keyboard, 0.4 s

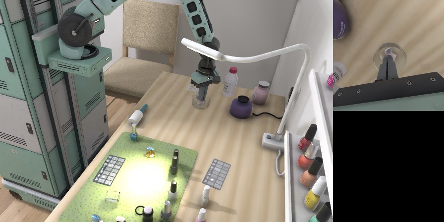R 185 631 981, 0 100 0, -83 0 -56, 2. Camera 674, 3 59 81, 100 -5 0

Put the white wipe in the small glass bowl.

> f15 w1 z14
